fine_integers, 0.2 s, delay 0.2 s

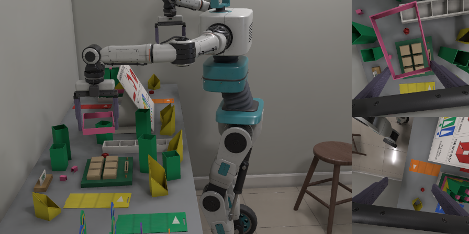R 382 -298 298, 0 0 -100, 94 34 -1, 128. L 408 615 180, 1 0 -100, -95 -30 -1, 116. Base. Camera -220 1924 719, 24 -91 -34, -97 -25 -2
38162,-29756,29797,-17999,-25731,97,12800,40794,61493,18025,-25282,18601,-100,11591,0,0,0

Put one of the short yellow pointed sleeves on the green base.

37993,-29879,29802,-18006,-25743,49,12800,40914,61329,18127,-25276,18599,-59,11523,98,-1,335
